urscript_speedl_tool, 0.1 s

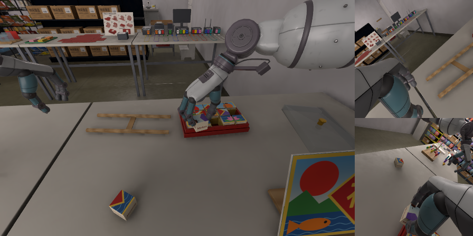R 77 318 389, 4 100 4, -95 5 -30, 39, tips 22 27 153, 30 87 155, 6 88 155. L -422 276 427, 0 100 0, -16 0 -99, 52, tips 21 -21 153, 30 -94 155, 5 -94 155. Base. Camera 430, 0 63 77, 100 0 0

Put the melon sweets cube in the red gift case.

speedl(in_tool([-0.076, -0.125, 0.010, 0.06, 0.02, 1.23]), a=5) # right
rq_move(203) # right
set_thumb([0.000, 0.000, 0.000]) # right
set_index([0.000, 0.000, 0.000]) # right
set_middle([0.000, 0.000, 0.000]) # right
speedl(in_tool([0.000, 0.000, 0.000, 0.00, 0.00, 0.00]), a=5) # left
rq_move(142) # left
set_thumb([0.000, 0.000, 0.000]) # left
set_index([0.000, 0.000, 0.000]) # left
set_middle([0.000, 0.000, 0.000]) # left
set_base([0.000, 0.000, 0.00])
